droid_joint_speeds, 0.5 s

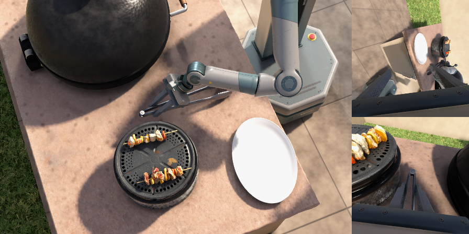R joints 60 10 101 111 148 58 -41, 287 -830 104, 3 -72 -69, -100 -4 0, 33. L joints 87 23 -82 70 -57 71 -150, 699 -20 311, -15 -69 -71, -14 -69 71, 128. Torso joints 864. Camera 1067 -931 2080, -34 8 -94, 36 93 -5

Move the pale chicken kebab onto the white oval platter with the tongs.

[0.21, 0.16, -0.28, 0.11, -0.20, 0.03, 0.02, 0.75, 0.01, 0.00, -0.02, 0.00, 0.02, -0.01, -0.01, 0.00, -0.002]
